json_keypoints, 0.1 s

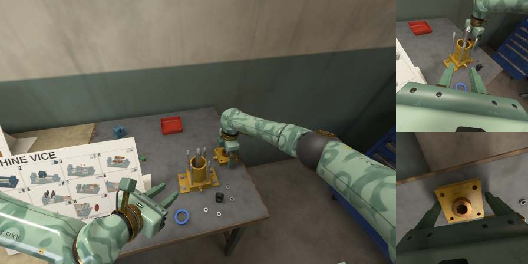R 566 -245 22, 0 1 -100, -100 0 0, 104. L 366 15 175, 62 -62 -49, -70 -71 0, 36. Base. Head -13 44. Camera 126 -18 620, 71 -16 -69, -22 -98 0
{"right": {"points": [566.2, -245.5, 141.8, 628.3, -244.5, 21.9, 504.4, -245.0, 21.7]}, "left": {"points": [291.4, 88.8, 233.2, 346.0, -5.1, 174.7, 385.5, 34.9, 174.5]}, "base": [0.0, 0.0, 0.000], "head": [-0.221, 0.760]}

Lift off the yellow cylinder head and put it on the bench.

{"right": {"points": [566.0, -245.6, 140.7, 627.9, -244.9, 20.7, 504.0, -245.4, 20.8]}, "left": {"points": [291.9, 88.7, 233.0, 346.4, -5.1, 174.6, 386.0, 34.8, 174.3]}}
